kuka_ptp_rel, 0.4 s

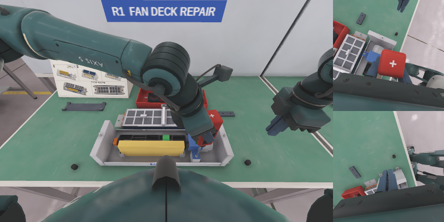R joints 120 81 -111 131 -81 93 -31, 321 -319 182, 0 0 -100, -98 18 0, 4. L joints 109 15 -94 122 -88 54 -150, 296 -104 220, 8 -50 -87, -99 -17 1, 42. Torso joints 368. Base. Head 0 47. Camera 108 1 496, 68 0 -73, 0 -100 0

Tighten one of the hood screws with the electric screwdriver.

R: PTP_REL {A1 0.06, A2 0.04, A3 0.03, A4 0.13, A5 0.02, A6 0.05, A7 0.10}
R: GRIP(6.8)
L: PTP_REL {A1 0.28, A2 0.12, A3 0.45, A4 0.03, A5 0.55, A6 0.29, A7 -0.15}
L: GRIP(31.9)
